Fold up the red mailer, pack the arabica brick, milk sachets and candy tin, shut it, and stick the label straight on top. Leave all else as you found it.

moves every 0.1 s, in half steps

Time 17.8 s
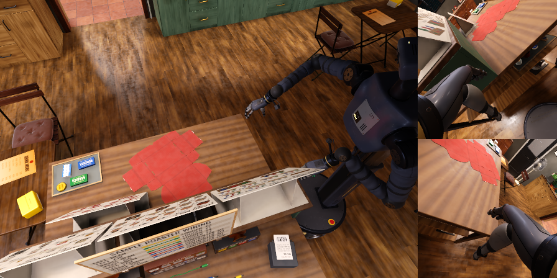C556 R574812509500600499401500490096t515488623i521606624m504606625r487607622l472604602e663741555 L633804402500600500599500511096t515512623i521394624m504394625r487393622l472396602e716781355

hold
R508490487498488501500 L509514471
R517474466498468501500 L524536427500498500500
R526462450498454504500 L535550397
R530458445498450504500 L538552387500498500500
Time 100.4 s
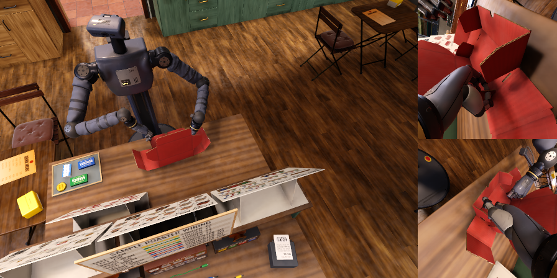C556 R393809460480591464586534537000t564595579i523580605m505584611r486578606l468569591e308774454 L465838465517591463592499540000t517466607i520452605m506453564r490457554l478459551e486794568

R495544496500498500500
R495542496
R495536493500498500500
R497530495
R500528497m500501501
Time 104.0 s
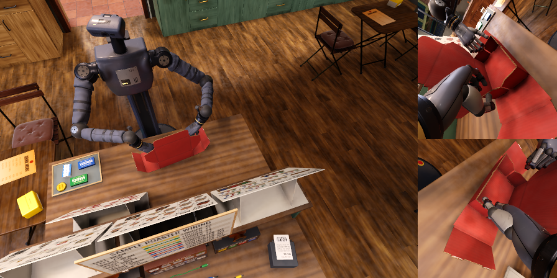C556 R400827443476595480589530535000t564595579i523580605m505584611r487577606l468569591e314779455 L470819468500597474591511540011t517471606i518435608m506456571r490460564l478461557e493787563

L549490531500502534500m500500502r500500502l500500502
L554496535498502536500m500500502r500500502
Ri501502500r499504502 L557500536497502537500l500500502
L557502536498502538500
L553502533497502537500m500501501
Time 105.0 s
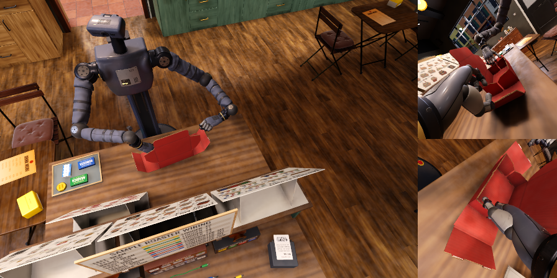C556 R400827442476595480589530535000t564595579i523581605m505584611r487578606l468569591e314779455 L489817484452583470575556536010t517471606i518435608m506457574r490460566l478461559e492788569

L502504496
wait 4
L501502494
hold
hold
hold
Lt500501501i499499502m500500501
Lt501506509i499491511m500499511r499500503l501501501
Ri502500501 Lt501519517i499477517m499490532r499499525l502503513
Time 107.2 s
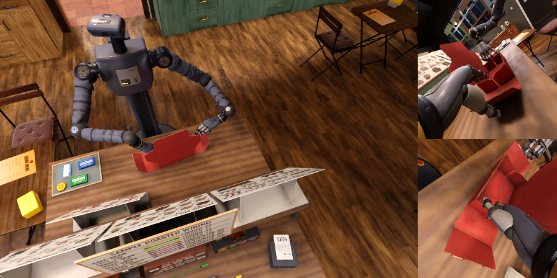C556 R400827442476595480589530534000t564595579i523580605m505584611r487578606l468569591e314779455 L487824483459587473578549539090t515507624i521404627m504400625r487400622l472400605e491789569

L477552485507500485500t500499500m500501500
L473542482506500488500t500496501m500502500
Ri501502502 L470530482504500492500t500492501i500499499m500505500
L469518480502500496500t500502500i501495498m500501500
L466512480m500499500
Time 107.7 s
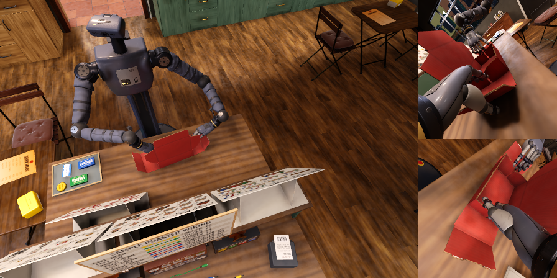C556 R400827442476595480589530535000t564595579i523580605m505584611r487578606l468569591e314779455 L480833480467592478582539540081t515499625i520404627m504402625r487400622l472402605e488792568

Ri501502501r498504501 L466508480t500508499
L470500482t500504499
L479488488500500503500t500497500m500502500r500504500l500502501
L489476491495500511500t500491501i500497499m500503500
Ri501502500 L495466493489500520500
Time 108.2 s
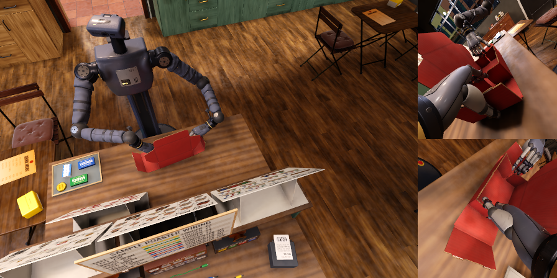C556 R400827442476595480589530535000t564595579i523580606m505584611r487578606l468569591e314779455 L473831476465591477582542540090t514507624i521403627m504403625r487403622l472403606e487794567

L497464495487500526500t501490502i500498499m500502500r500502500
L498470494486500529500t501498501i500495498m500497500r500497500l500497499
Rr498504502 L499476496486500529500
Ri501501501 L499476496486500532500
L497474495485500530500t501494501
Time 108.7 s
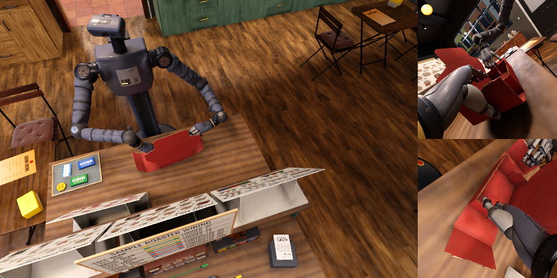C556 R400827443476595480589530535000t564595579i523581605m505584611r487578605l468569591e314779455 L472822476445576466568565534094t515511623i521403627m504401625r487401622l472402606e484797567

Rr498504503 L489470491485498528500
L481470487485496523500t501492502
Ri501501501 L474474484484492519500t501492502e479520508
L472482481485490513500t501492502
L468492479489488508500
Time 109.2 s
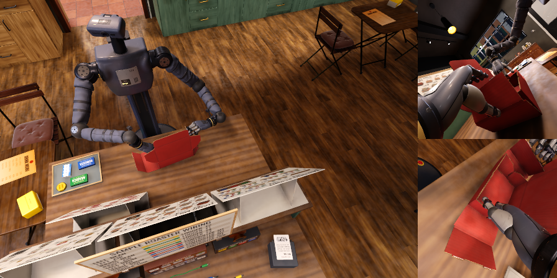C556 R400827443476595480589530535000t564595579i523581605m505584611r487578606l468569591e314779455 L467813474435560453554580526088t516504625i521403627m504401625r487401622l472402606e479801568

Ri502500501 L475498481492490506500
Rr498503502 L486502488t499498500
Lt499500500
Lt499501500
Lt498501500
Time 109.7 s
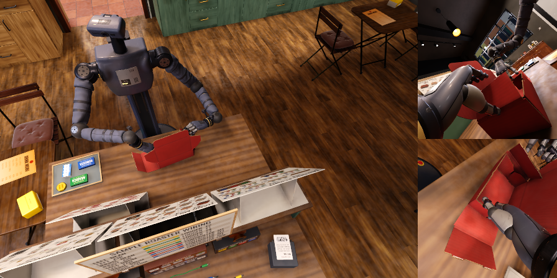C556 R400827443476595480589530535000t564595579i523579605m505584611r487578606l468569591e314779455 L463812472436557448552582526086t516503625i521403627m504401625r487401622l472402606e475804569

Ri501502501 L504510495495500506500t499493499i500501499m500509500r500508500l500508503
L508516497488498518500t500502499i500505498m500512500r500511500l500511503
L508522497488496521500i500504498m500512500r500511500l500512503
L501526492491494511500t500505500i500503498m500512500r500511500l500512500
Ri502502501 L497526490496494501500i500507499m500512500r500511500l500511500
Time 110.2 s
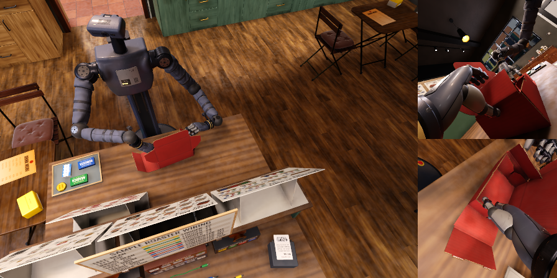C556 R400827443476595480589530535000t564595579i523580605m505584611r487578606l468569591e314779455 L464815471432546443542588520079t515505624i521408625m504414625r487413622l473417609e471807567

Rr499503501 L499524491500496493500i500512500m500512500r500512500l500511500
L499522491504496488500i500512500m500512500r500512500l500512500
L497522490507496483500m500512500r500512500l500505500
L495522489510496476500t500493501i500501500m500499500r500500499l500495500
Ri501502501 L493520490512496469500t500489501i500501500m500500499r500498500l500494500
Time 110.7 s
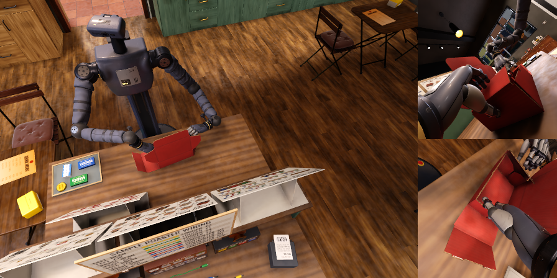C556 R400827442476595481589530535000t564595579i523580605m505584611r487578606l468569591e314779455 L463821470441556442553581525065t515505625i521421625m504430626r487430622l472429609e471807569

R492526496501502512500r498502502 L493520490515498465500i500502500r500498500l500497500e527480520
L492522489516498460500
L492528489516498457500
L492530489514496458500l500501500
L495532489513496459500t500499500
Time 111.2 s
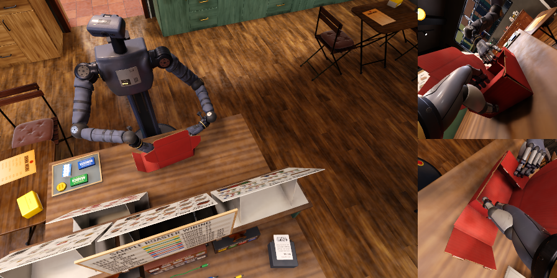C556 R400827442476595480589529534000t564595579i523580605m505584611r487578606l468569591e314779455 L462828468468580450577553536055t515495625i521423625m504428625r487428622l472426609e478801573

L497532492509496461500
L500528493508496463500
L501534494509496467500
Rr498501501 L505538494509498471500
L507536493507498475500t500499500i501503500m501506500r500501500l500501500
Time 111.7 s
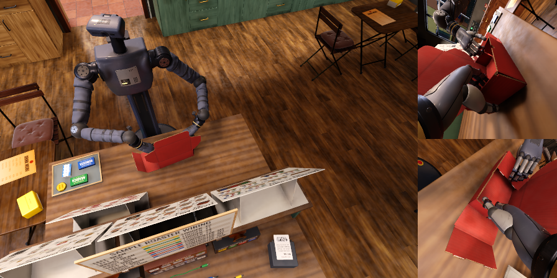C556 R400827442476595480589529534000t564595579i523581605m505584611r486579606l468569591e314779455 L461832467495588453588526540059t515495625i520419625m503422625r487428622l472426609e482798574

L514532495506500481500
Rr499501501 L518532497507500490500
L520534498
Rr499500502 L522534497505498494500
Ri502501501 L524534495501498492500
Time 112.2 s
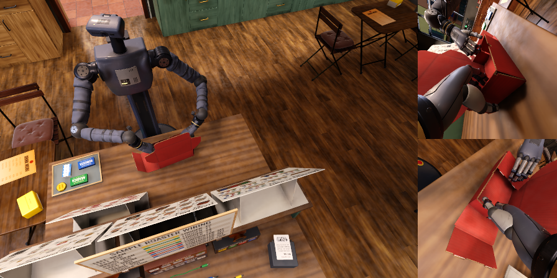C556 R399827442476595480589529534000t564595579i523581605m505584611r486579606l468569591e314779455 L462832467501588453590521539061t515494625i521416625m503419626r487429622l472427609e483797574

Rr499499502 L527536496497496490500
Rr500499501 L527538496497494490500
Ri503501500 L525540494497494490500r500501500
L524544493497494490500
L523546494500494490500i500511500
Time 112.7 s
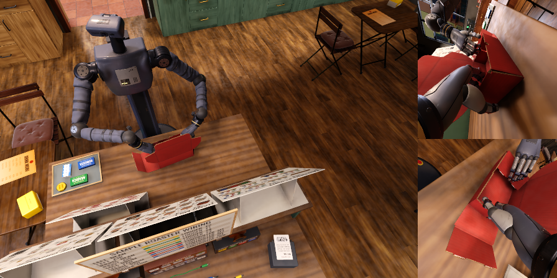C556 R399827442476595480589530534000t564595579i523580604m505584611r486579606l468569591e314779455 L463832467504583445590521538064t515494625i521412625m504416626r487428622l472427609e481798578

Rr500498501 L523546494503494490500r500502499
Ri502502501
L524544493
Ri501502502 Lr501501500
hold
hold
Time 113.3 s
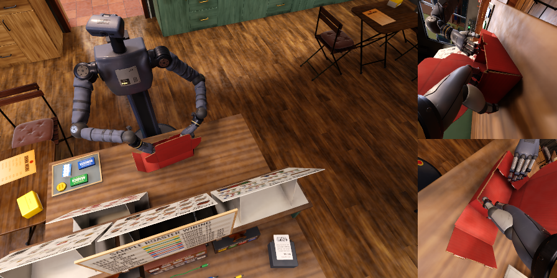C556 R399827443476595480589530534000t564595579i524580605m505584611r487578606l468569591e315779455 L463833468505581442590522538065t515494625i520412624m503416626r488427622l472427609e480798579

Rr500498500
hold
hold
Ri501502502
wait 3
Rr500499500
hold
hold
Rr500500501
Ri501503502
hold
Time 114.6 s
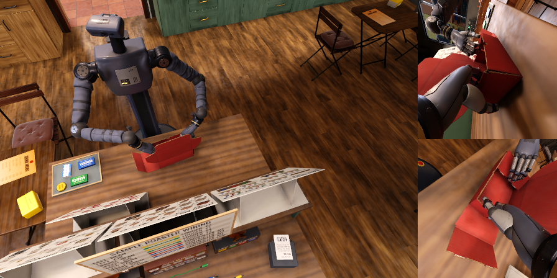C556 R399827443475595481589530534000t564595579i523580605m505584611r487578606l468569591e315779455 L463833467505581442590522538065t515494625i520412624m503416626r488427622l472427609e480798579

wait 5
Ri501503502
Rr500501500
hold
hold
Ri501504501
hold
hold
hold
Ri501502502
Rr500500501
hold
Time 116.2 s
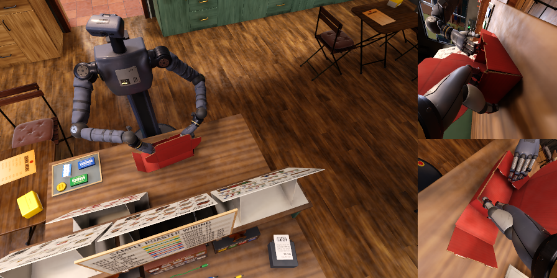C556 R399827443475595481589530534000t564595579i523581605m505584611r487578606l468569591e315779455 L463833467505581442590522538065t515494625i520412624m503416626r488427622l472427609e480798579

Ri501502502
hold
Ri501501502
hold
hold
hold
hold
hold
Ri501503502
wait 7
Ri501503502
hold
hold
hold
hold
hold
Rr500499500
hold
hold
hold
hold
hold
hold
Ri501504502
hold
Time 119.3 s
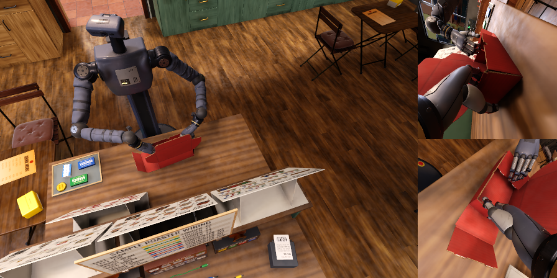C556 R399827443475595481589530534000t564595579i523580605m505584611r487578606l468569591e315779455 L463833467505581442590522538065t515494625i520412624m503416626r488427622l472427609e480798579

hold
Ri501503502r500500501
hold
hold
hold
hold
Ri501502502
hold
hold
hold
Rr500501500
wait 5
Ri502502502r500499500
hold
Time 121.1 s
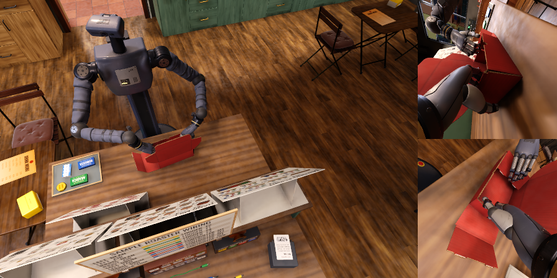C556 R399827442475595481589530534000t564595579i523580605m505584611r487578606l468569591e315779455 L463833467505581442590522538065t515494625i520412624m503416626r488427622l472427609e480798579

hold
hold
hold
Ri501503501
Rr499500501
hold
Ri501503502
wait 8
Ri502503502
hold
hold
Rr500501500
hold
hold
Rr500500501
hold
hold
hold
Ri501502502
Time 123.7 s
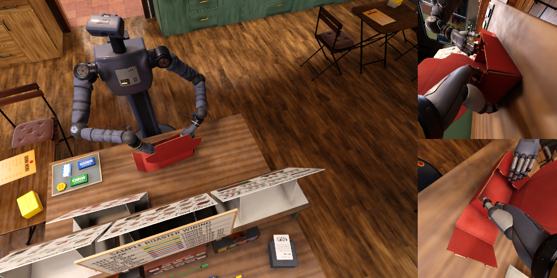C556 R399827442475595481589530534000t564595579i523580605m505584611r487578606l468569591e315779455 L463833467505581442590522538065t515494625i520412624m503416626r488427622l472427609e480798579

hold
hold
hold
hold
hold
Rr499500500
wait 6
Ri502503502r500500501
hold
hold
hold
hold
hold
Ri501504502
hold
hold
hold
Ri501503502r499500500
hold
hold
Ri502502502
hold
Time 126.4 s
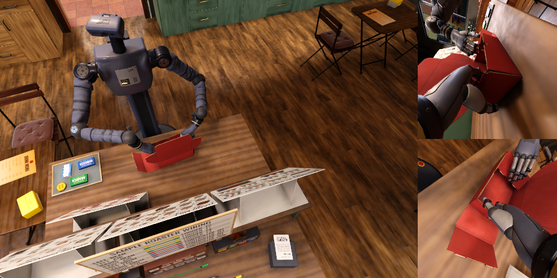C556 R399827443475595481589530534000t564595579i523581605m505584611r487578606l468569591e315779455 L463833467505581442590522538065t515494625i520412624m503416626r488427622l472427609e480798579

hold
hold
hold
hold
Rr500500501
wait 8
Ri501503501r499500500
hold
hold
hold
hold
Ri502502502
hold
hold
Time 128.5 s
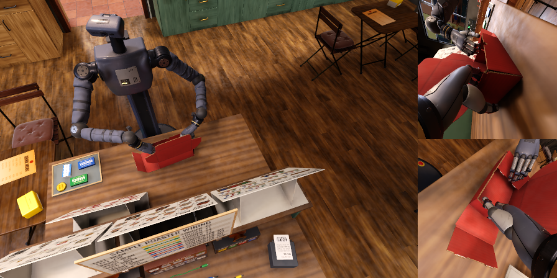C556 R399827443475595481589530534000t564595579i523580605m505584611r487578606l468569591e315779455 L463833467505581442590522538065t515494625i520412624m503416626r488427622l472427609e480798579

hold
Rr500500501
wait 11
Ri501502502
Rr499500500
hold
hold
hold
Ri502503502
hold
hold
hold
hold
hold
Ri502504502r500500501
hold
hold
hold
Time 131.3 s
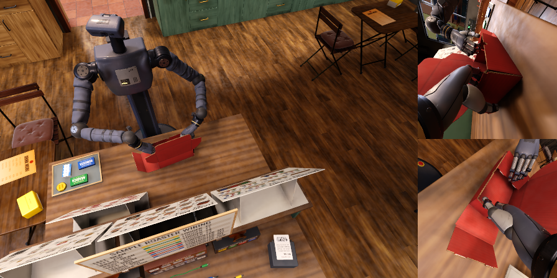C556 R399827442475595481589530534000t564595579i523581605m505584611r487578606l468569591e315779455 L463833467505581442590522538065t515494625i520412624m503416626r488427622l472427609e480798579

hold
hold
hold
hold
Ri502502502
hold
hold
hold
hold
Ri501503502
Rr499500500
hold
hold
hold
hold
hold
hold
hold
hold
hold
hold
hold
Ri502503502r500500501
hold
hold
hold
hold
hold
hold
hold
hold
hold
Rr499500500
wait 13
Rr499499501
hold
hold
Ri501502501
hold
hold
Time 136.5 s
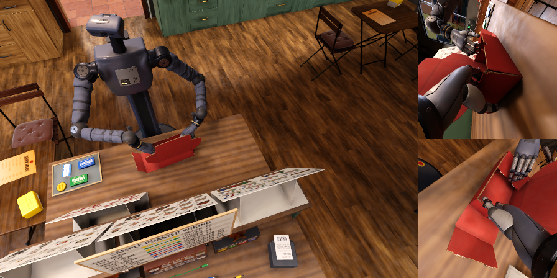C556 R399827443475595481589530534000t564595579i523580605m505584611r487578606l468569591e315779455 L463833467505581442590522538065t515494625i520412624m503416626r488427622l472427609e480798579

R499524496 L517532493
R499522496 L510524490
R499520496 L505514489
R498518494i502503502r500501500 L504506492507496495500r500501500
L507502495506500508500
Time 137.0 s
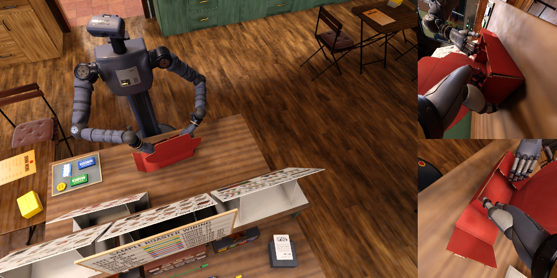C556 R399826442475595481589531534000t564595579i523581605m505584611r487577606l468569591e315779455 L461832467506583444590520539059t515494625i521418625m504422626r488429622l472427609e480798578

L509496499506504523500t500498499i501497501m500491499r500488500l500485500
Ri501502501 L510492500506504533500i500495501m500488499
Rr499502501 L506488501505504535500t500499499i500494500m500487498r500488500
L503486500505506535500m500497500r500493500l501497499
R496518498r498503501 L502486499504506534500
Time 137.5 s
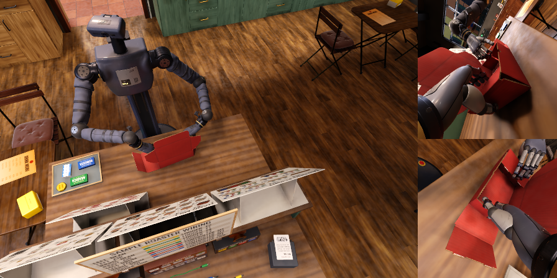C556 R399826442474595481589531534000t564595579i524581605m505584611r488577605l468569591e315778455 L462828468478583448582544537066t515493624i521412625m504412625r488415622l472412609e480799576

L503486500503506532500m500502501
Ri500501500r498503502 L503490500502506528500
Rr498503502 L502494499501504519500t501494500i500502500r500504500l500504500
L499498498501502512500t502489500i500505500m500502499
Rr498503502 L499500498502500506500t503483499i500507500m500503499
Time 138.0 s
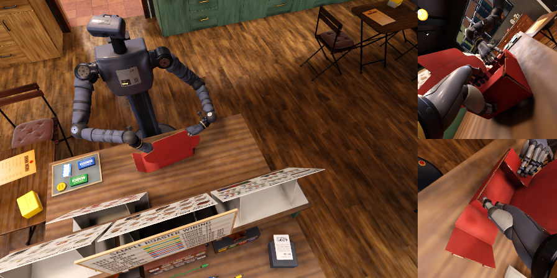C556 R399826442474595481589531534000t564595579i523581605m505584611r487577605l468569591e314778455 L461826468461578450573559534062t514491624i521414625m504414625r488417622l473416609e479801572

Lt502488500
Lt501493500i500504500m500503500r500503500l500502500
Rr498503502 Li500504500m500503500r500505500l500504500
Ri501500501 L499506496500500497500t501495500i500505500
R498516497r498504502 L497516495503498483500
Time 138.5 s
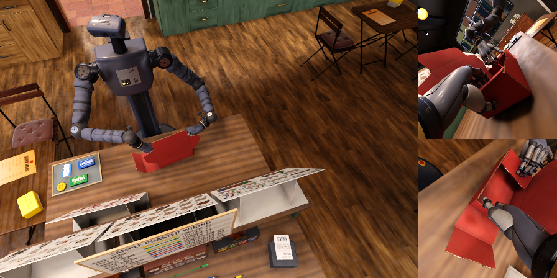C556 R399826442475595481589531534000t564595579i523580605m505584611r487578606l468569591e314778455 L461826468463579451574557535054t514487624i521418625m504419625r488422622l473420609e479801572

R498514497 L495526493505494469500t501493499i500504500m500502500r500502500l500502500
L497530492506494464500t500492499
Rr499502501 L497528492506496464500i500503500m500502500r500502500l500502500
L499524491505498469500i500504500m500503500r500503500l500502500
L500520493504498478500t500496500i500505500l500503500
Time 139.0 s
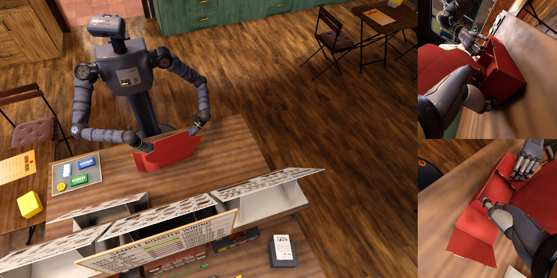C556 R399826442474595481589531534000t564595579i523580605m505584611r487579607l468569591e315778455 L461833467490588454586531540044t514481624i521422625m504422625r488425622l472422609e482798574

Rr499501500 L501512494504500488500m500503500r500503500
Lt500494500i500505500m500503500l500503500
Ri500502500 L500504497t501493499i500505499m500503500r499502500
Rr499501501 Lt501491499i500505499m500503500r499502500l500503500
Rr499501501 Lt501490499i500506499m500503500r500503500
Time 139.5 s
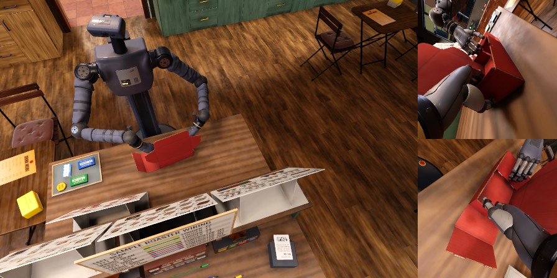C556 R400826442474595481589531534000t564595579i523581605m505584611r487578606l468569591e315778455 L462834467493589455587527541037t514478624i521426625m504426625r487428622l472426609e483797574

Lt501489498l500502500
Lt501488498i500505500m500503500r500502500l500502500
Lt501492499i500503500m500501500
L497502495t501495500i500501500r500501500
Lt501497500m500499500
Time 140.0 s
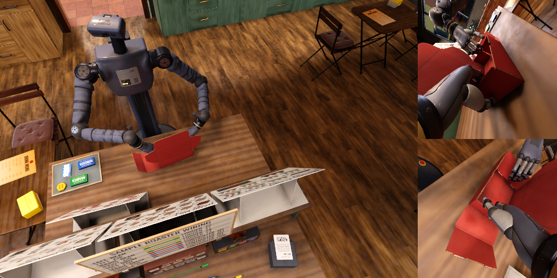C556 R400826442474595481588531534000t564595579i523581605m505584611r487578606l468569591e315778455 L462834467494589455587527541034t514477624i521428625m504429625r487431622l472429609e483797574

Ri500500501 L497504495500500497500t501493499i500502500
L499510496500500490500t502482495i500508498m500503499
L502514496501500484500t502480495i500509498m500504499
L504514495502500486500t502479495i500510498m500505499r500502500l500502500
L503510493t503481495i500509498m500504499l500503500
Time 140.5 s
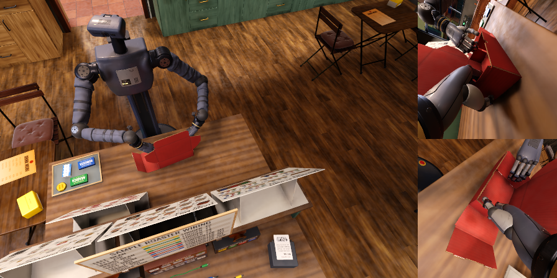C556 R400826443474595481588532534000t564595579i523580605m505584611r487578606l468569591e315778455 L463835468503590456589518541023t514470623i521432624m504432624r488432622l472430609e484796574

Ri501501500 L504508492499500496500i499510498m500504500r500503500
L505508494496500498500t503482494i499512497m500505499r500503500l500503500
L508508494492500496500t503482494i499513497m500506499
Rr500501501 L509510496489498495500t503481494i499514496m500506498
L508512497489498495500t503481494i499515496m500507498r500506498l500501500
